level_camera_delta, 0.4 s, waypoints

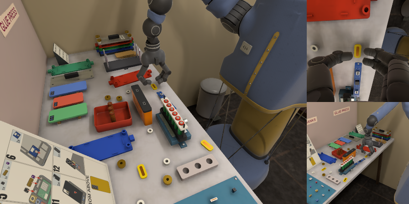R -9 502 716, 1 100 0, 93 -1 36, 26, tips 0 -25 158, 15 24 160, -15 24 160. Camera 530, -2 66 75, 100 2 0

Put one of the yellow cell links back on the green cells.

R500524500500500500501t500500500i500500500m500500500
